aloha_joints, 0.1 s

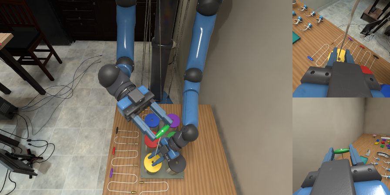R joints -9 50 83 50 -62 -33, 771 44 1407, 62 78 -9, 78 -63 -1, 49. L joints -3 42 51 43 -61 -59, 776 47 1031, 49 -62 -62, -78 -62 0, 26. Torso joints 773. Camera 916 27 1748, -57 -8 -82, -16 99 1
[-0.053, 0.727, 0.893, 0.744, -1.058, -1.033, 0.28, -0.154, 0.880, 1.454, 0.868, -1.080, -0.580, 0.52, 0.773]

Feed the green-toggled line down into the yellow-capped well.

[-0.060, 0.743, 0.867, 0.744, -1.049, -1.034, 0.17, -0.155, 0.815, 1.446, 0.898, -1.034, -0.644, 0.41, 0.773]
